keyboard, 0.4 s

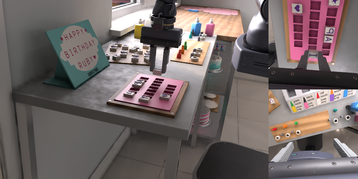R 327 52 1336, 0 100 0, 48 0 88, 110. L 89 265 804, 0 100 0, -95 0 32, 25. Camera 322, 2 39 92, 100 -6 0

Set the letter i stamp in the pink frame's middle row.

L> d2 f6 s3 q1 x9
